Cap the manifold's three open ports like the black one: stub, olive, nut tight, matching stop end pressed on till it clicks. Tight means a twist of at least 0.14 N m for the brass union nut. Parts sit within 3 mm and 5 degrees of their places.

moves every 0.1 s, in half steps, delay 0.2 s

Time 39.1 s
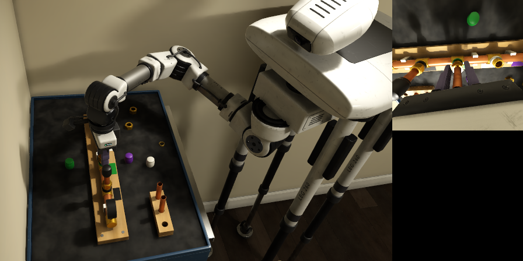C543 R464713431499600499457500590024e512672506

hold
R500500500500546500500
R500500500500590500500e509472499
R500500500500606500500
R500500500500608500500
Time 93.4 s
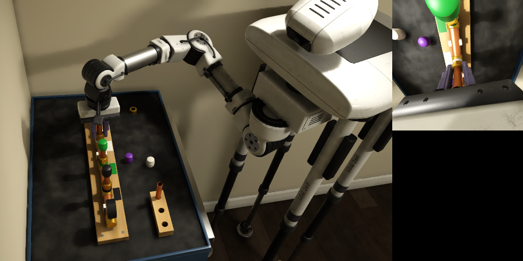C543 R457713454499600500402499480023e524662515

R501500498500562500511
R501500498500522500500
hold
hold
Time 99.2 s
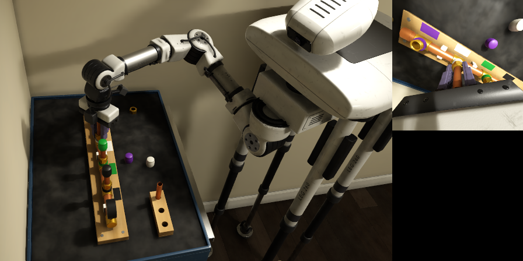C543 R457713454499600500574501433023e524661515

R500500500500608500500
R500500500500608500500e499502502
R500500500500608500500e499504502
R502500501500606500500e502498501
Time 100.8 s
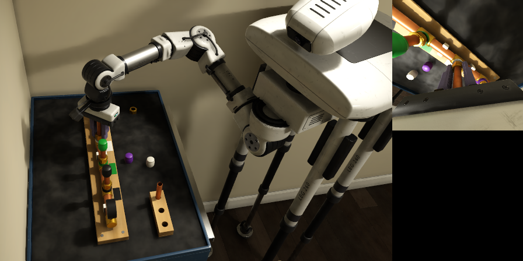C543 R457714454499600500407499536023e526657514

R500500500500500500520
hold
hold
hold
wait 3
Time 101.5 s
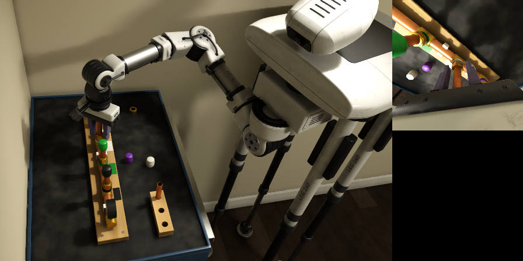C543 R457714454499600500407499536043e526657514

hold
R500480500500496500500e494516504
R500460500500494500500e493522506
R502436501500490500500e497500497
R502416501500484500500e496486488
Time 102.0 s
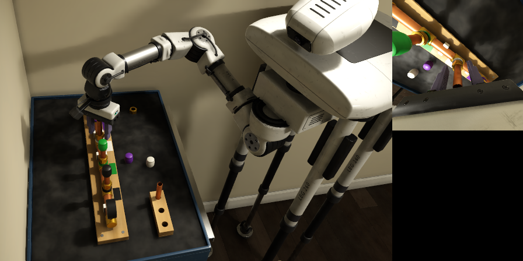C543 R457708454499600499406499533043e525659514

R505404498500482500500e495484485
R514406497501478498500e495486487
R538434492501474498500e504496502
R562472487500470500500e514510519
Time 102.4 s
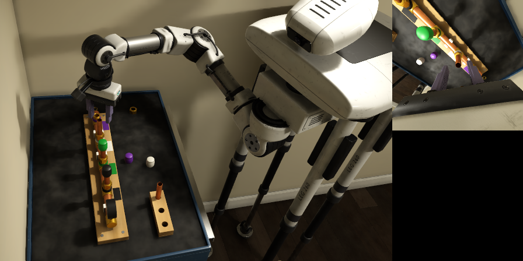C543 R459690454499600500402499521043e524656512

R573516485500472500500e521522533
R576550484500478500500e523530538
R575568481500480500500
R572572482500482500500
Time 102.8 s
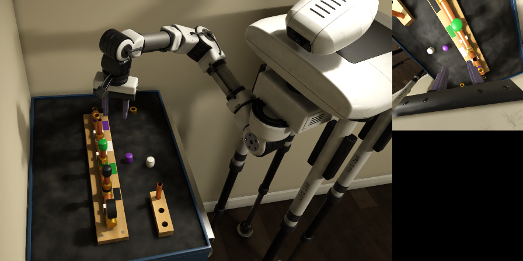C543 R475693450498600500400498499043e528660518

R572572482501484498500e527516529
R572572482499484497500e533502525
R567570484498484499500e527508520
R559566488500484500500
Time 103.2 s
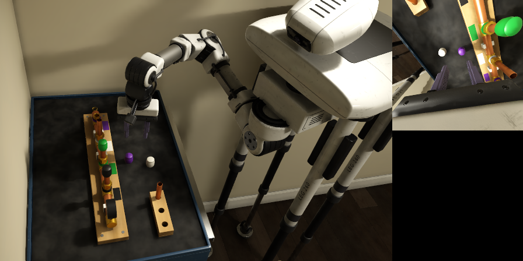C543 R491709446499600500401499487043e534664524

R539554490500488500500
R518540494499492497500
R505520498
R500506500500498500500
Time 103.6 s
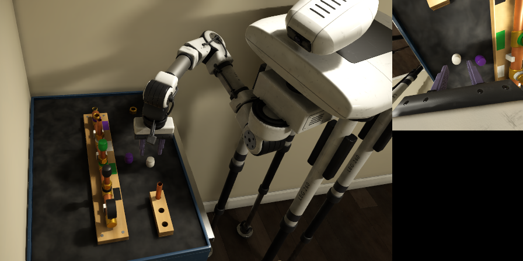C543 R498719445499600500402499479043e536668527

hold
hold
R501512498
R499524497
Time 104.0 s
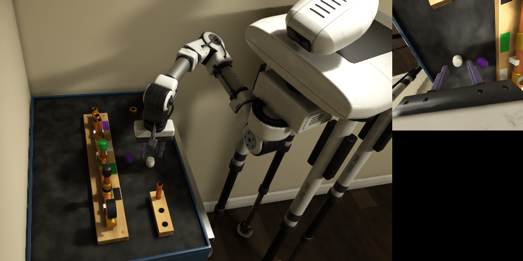C543 R498720445499600500402499478043e536668527

R499532497
R501536498
R503532499
R500526500
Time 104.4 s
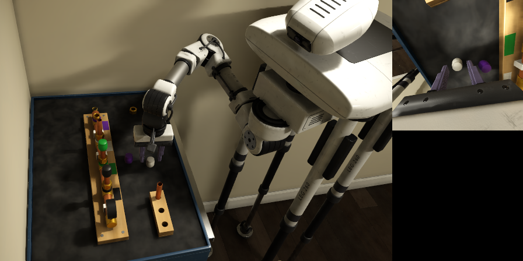C543 R498726444499600500402499478043e535671527

hold
R500504500
hold
R500500500500500500460
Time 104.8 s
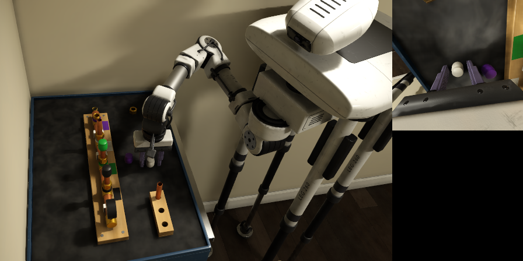C543 R498730444499600500402499478043e535672528

R500500500500500500460
R500500500500500500460
R500500500500500500460
hold
hold
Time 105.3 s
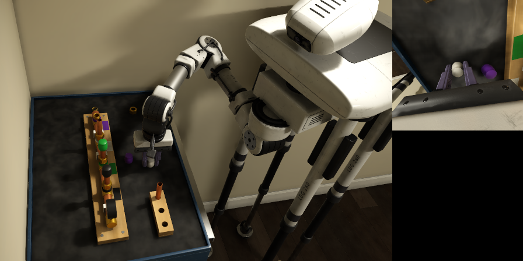C543 R498730444499600500402499478023e535672528

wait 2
R500482500500494500500
R496458500500488500500
R485434505500480500500e498488495
R474418506500472500500
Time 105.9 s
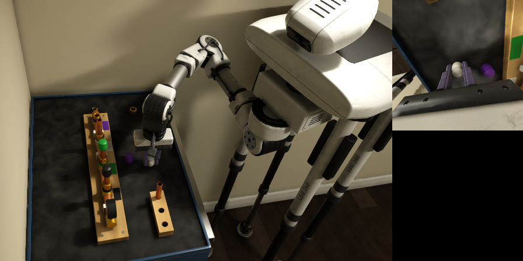C543 R498725444499600500403499474023e535670527

R456416512500468500500
R439420516500468500500
R425432519501468498500
R416442519502468501500
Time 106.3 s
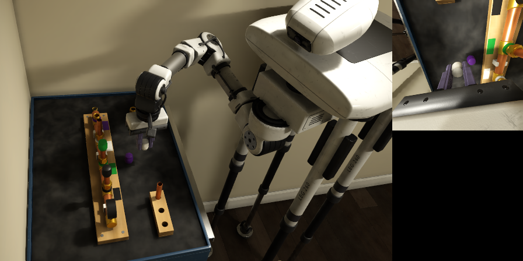C543 R489707447499600499412499453023e533667525

R412446520502470501500e473474467
R414446521500470500500e477460462
R416448519499472502500
R423456518501474503500
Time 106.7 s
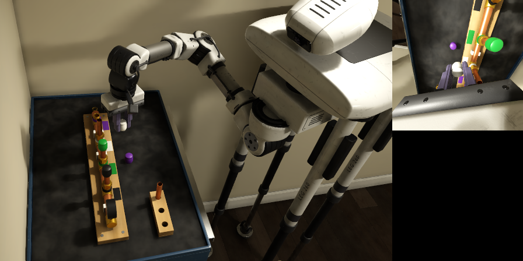C543 R470695451500600499425500434023e526662517

R443484513502476501500
R466508508502482501500
R485512505501490503500
hold
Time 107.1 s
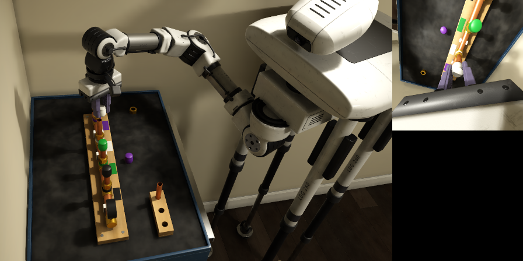C543 R458690453500600500438500422023e521661512

hold
hold
R500512500
R500522500
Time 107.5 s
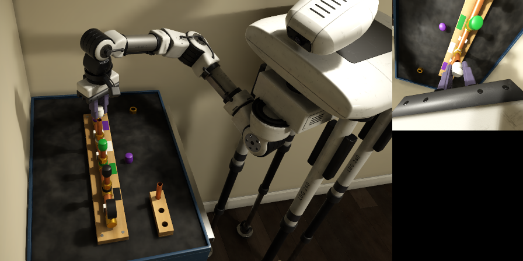C543 R457691454498600500439499421023e521661512

R500524500
R500522500
R501522498
R501520498
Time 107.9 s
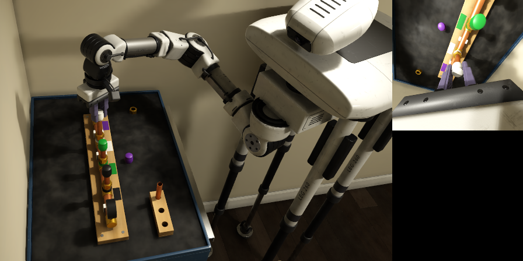C543 R457695454499600500439499421023e521663513

R500520500
R500520500
R500520500
R500518500
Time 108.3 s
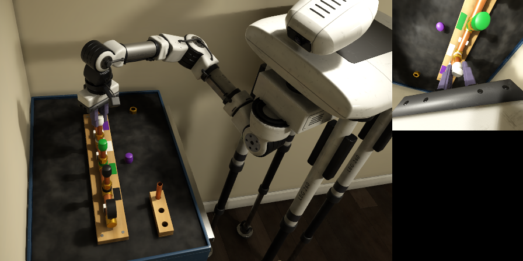C543 R457700454499600500439499421023e521665514

R500512500
hold
hold
R500504500
R500498500
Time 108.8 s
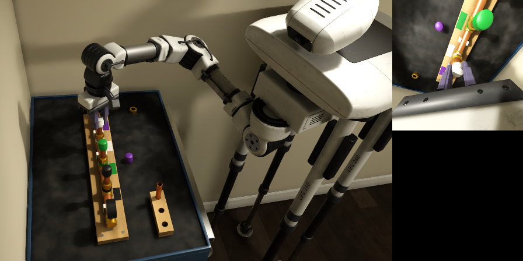C543 R457701454498600500439499421023e521666514

R500496500
hold
hold
R500498500
R500500500500500500520
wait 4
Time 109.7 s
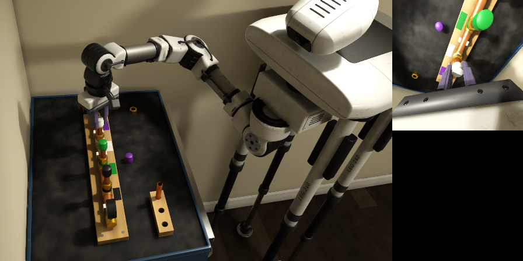C543 R457701454498600500439499421030e521666514

hold
hold
hold
R503482499500496500500
R504462495500490500500
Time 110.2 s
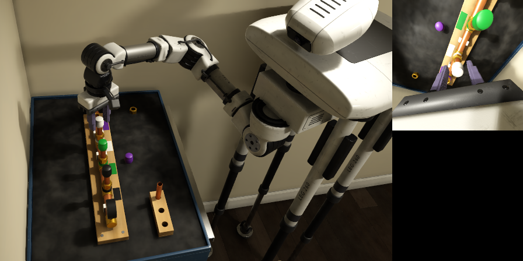C543 R457701454498600500439499421043e521666514

R517444485500482500500
R531438472501476498500
R550458453501474498500
R564484440500472500500
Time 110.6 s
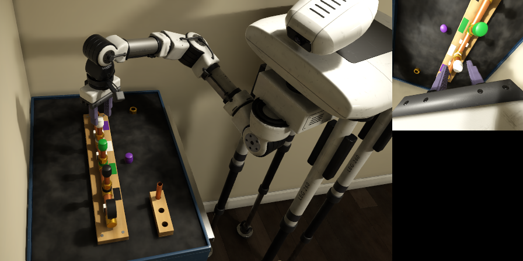C543 R461690451499600500449499414043e521661512

R572504437500474500500
R572516435500478500500e492506494
R571520434500480500500
R571520434498478499500
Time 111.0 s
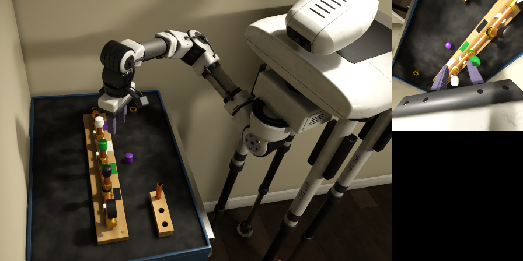C543 R476690437498600500467499406043e521660511

R572520435498478499500
R572520435501478498500
R571520434501478498500
R571522434498480499500
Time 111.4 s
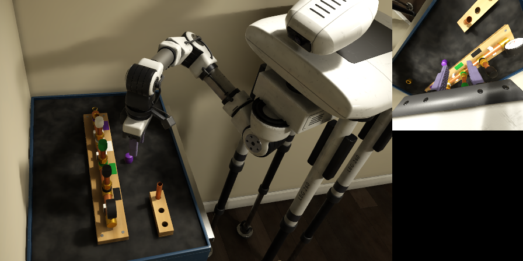C543 R494695421499600500485500401043e517660507

R562532444498478499500e473508467
R550540453500478500500e472514469
R529542471500484500500
R514536488498490499500
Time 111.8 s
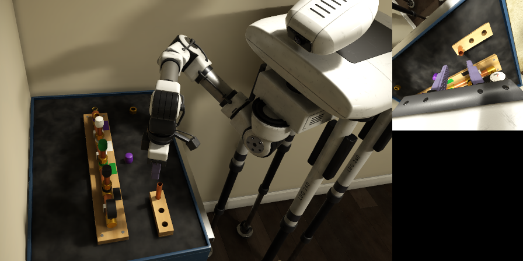C543 R506702410499600500500500400043e512660499

R503520497
hold
hold
R500500500
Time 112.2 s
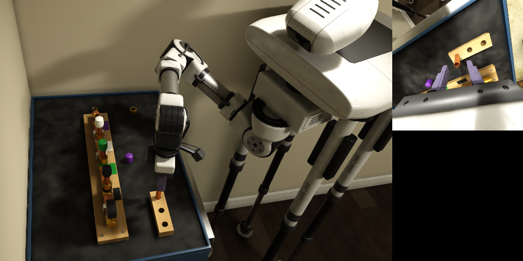C543 R507706409499600499503499400043e510662499

R499502502
R499510502
R499520502
R497528501
R497532501
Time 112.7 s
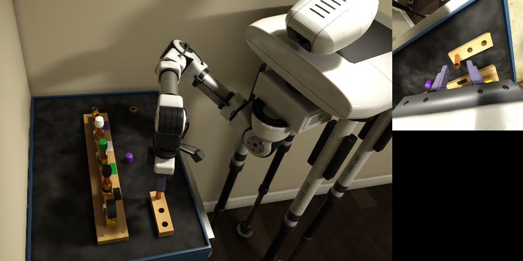C543 R507709409499600499503499400043e510664499

R500530500
R502522501
R500512500
hold
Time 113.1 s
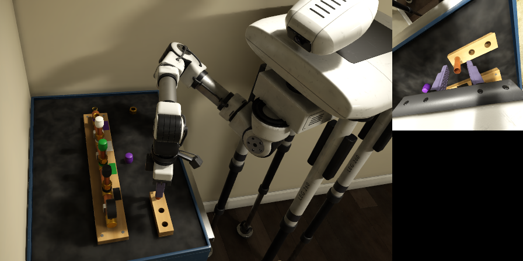C543 R507714409499600499503499400043e510666500

hold
R500500500500498500460
R500500500500498500460
R500500500500500500460
hold
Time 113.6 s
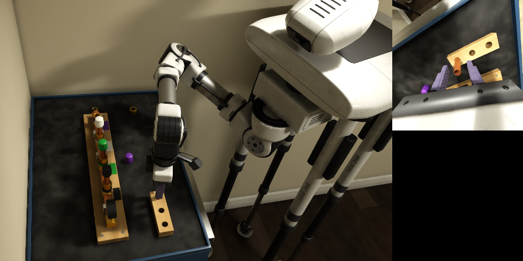C543 R507715409499600499504499400043e510666500

hold
R500500500500500500467
hold
hold
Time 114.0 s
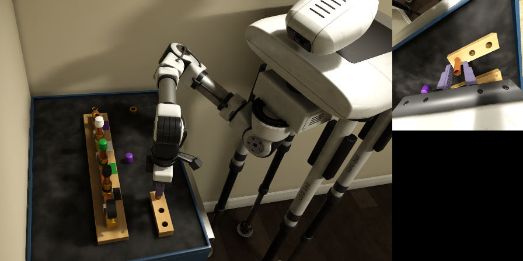C543 R507715409499600499504499400014e510666500

hold
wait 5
R500480500500498500500
R500458500500494500500
R498432504500488500500
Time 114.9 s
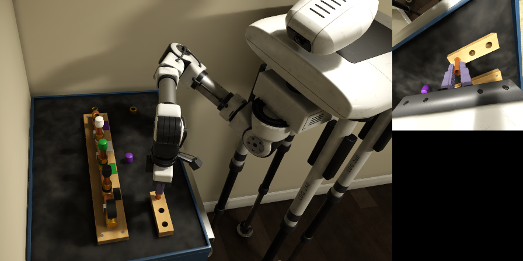C543 R507712409499600499505499400013e510666500

R494414510503484499500
R479410524503482499500e508482501
R466418540500478500500
R452440558500478500500e526492532
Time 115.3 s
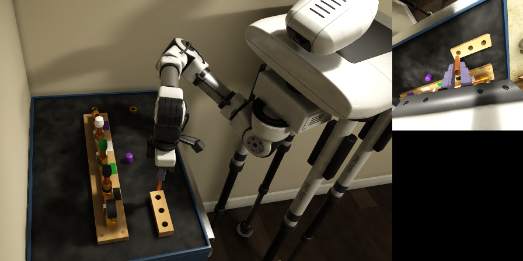C543 R504694413499600499518500402013e512661499

R442464573500478500500e536490543
R437486580502480501500e543492548
R434500581502482501500e540498545
R434506581500484500500e540496540
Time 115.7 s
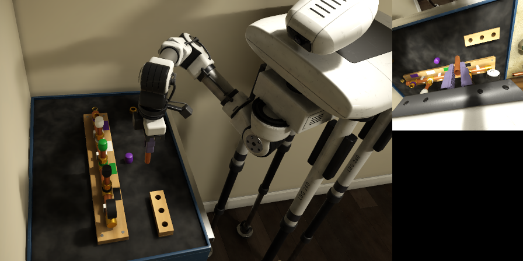C543 R493687426499600499531499405013e519660508

R434508581500484500500e536496534
R434508581500484500500e523508527
R434510581502484501500e521506522
R434510581502484501500e521496517
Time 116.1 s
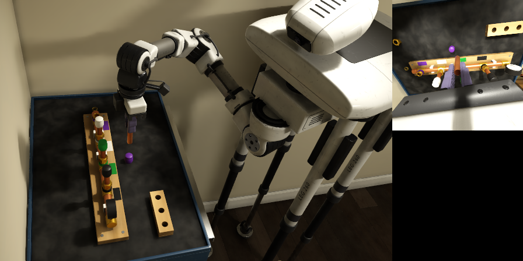C543 R478688444500600499543499410013e525660515

R434506581499484502500e512504514
R434508581499482502500e502516510
R435510579502482501500
R436510575502484501500e497498497
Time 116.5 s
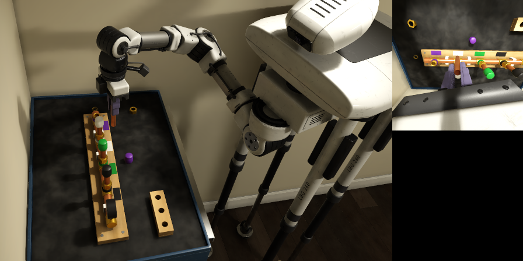C543 R463690462499600499554500416013e528662519

R442512567500486500500e500490496
R461518547499488502500e498500499
R480526522501492503500
R492518508502496501500
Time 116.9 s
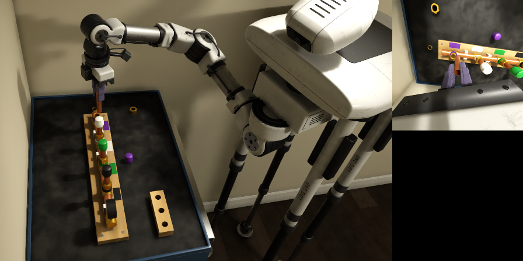C543 R451693476499600499563500422013e527662518

R497506501
hold
hold
R499510497
R500520496
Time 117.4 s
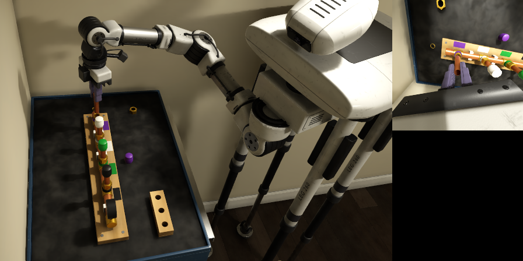C543 R450696477499600500564501423013e527663518

R499522497
R501520498
R500520500
R500520500
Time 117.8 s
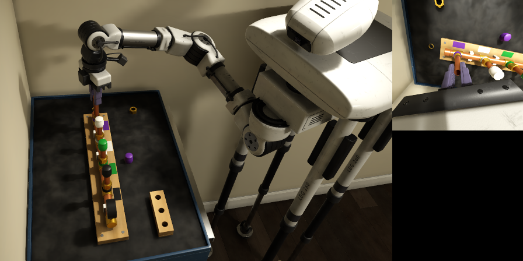C543 R450699477499600500564501423013e527665519

R500512500
R500504500499500502500
hold
hold
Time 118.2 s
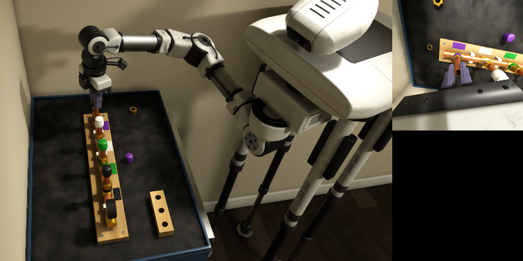C543 R450702477499600500564501423013e527666520

R498502499500500500530
R498500499
hold
hold
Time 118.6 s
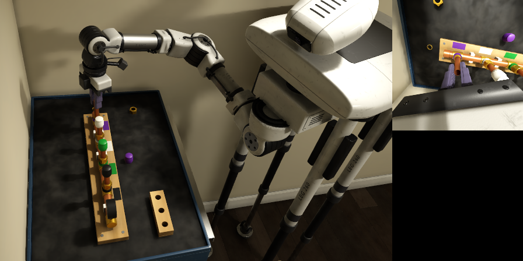C543 R450702477499600500564501423013e527666520

R500500500
hold
hold
hold
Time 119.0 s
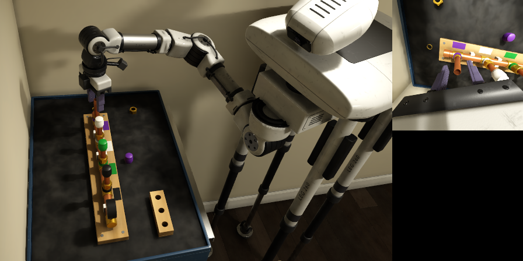C543 R450702477498600500564501423043e527666520

R500480500500494500500
R499460502500486500500
R496446514500478500500
R494444530500470500500
R487468553500466500500
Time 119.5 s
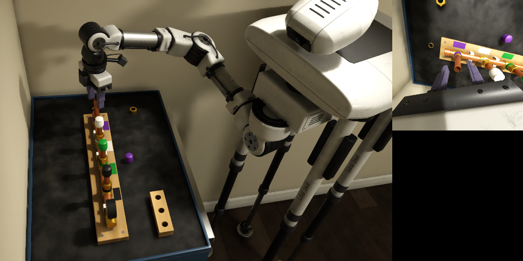C543 R450695478498600500571501430043e527663519

R480500574500466500500
R479532582501466498500
R481552577500464500500e513512516
R486570559500464500500e516516520
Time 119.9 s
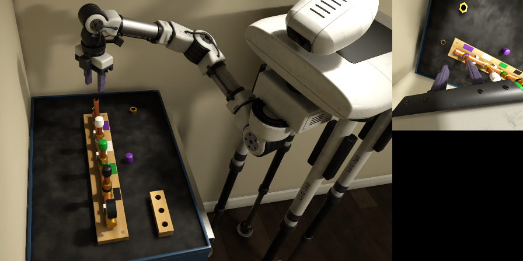C543 R446693492499600500587501451043e528665520

R491580542502464501500
R493590521500466500500
R496588509499472502500
R499570502499478502500
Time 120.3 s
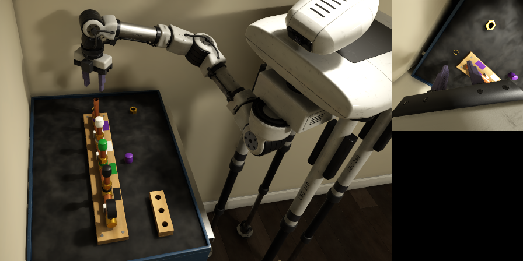C543 R444708502499600500596501473043e530671524

R500546500500486500500
R500522500
R500506500500498500500
hold
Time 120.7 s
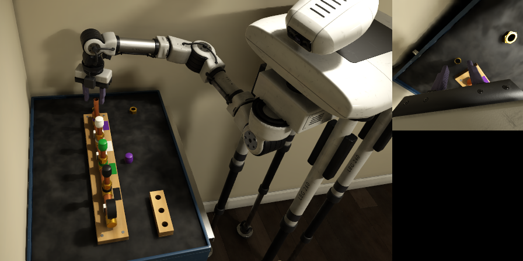C543 R443722502499600500599501487043e530677526

hold
R501516498
R500532496
R500538496
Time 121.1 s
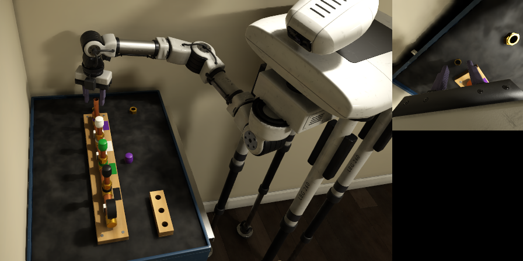C543 R444723502499600500599501487043e530678526

R501532498
R502518501
R500506500
hold
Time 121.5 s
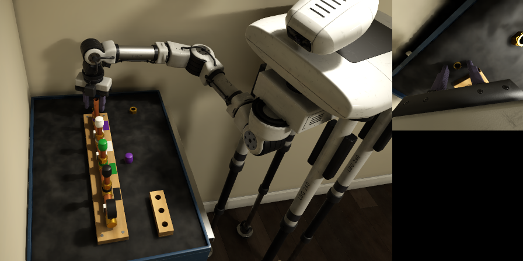C543 R444729502499600500599501487043e531681527

R500500500500500500460
R500500500500500500460
R500500500500500500460
hold
R500500500500500500471
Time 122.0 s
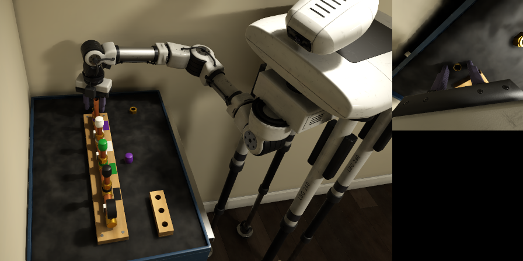C543 R444729502499600500599501487029e531681527

hold
hold
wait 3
R500480500500494500500
R501456498500488500500
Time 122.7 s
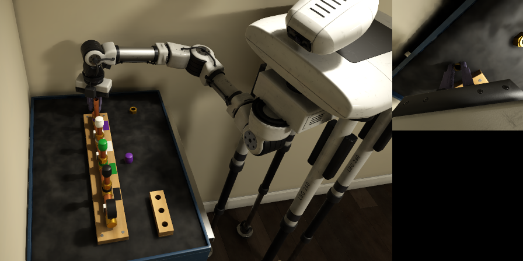C543 R444729502499600500599501487017e531681527

R502430496500482500500
R502412490500476500500
R505404476500470500500
R509404463500468500500
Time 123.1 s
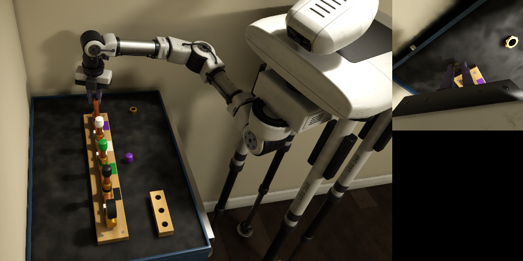C543 R444713500499600500600501503017e530674525

R514412445500468500500
R518424431500468500500
R520440426500470500500
R520454426501474498500
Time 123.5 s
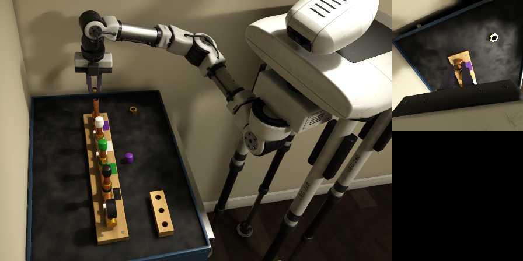C543 R447696489498600500597502525017e528665521

R515484443501478498500
R509508467500484500500
R504514486500492500500
hold
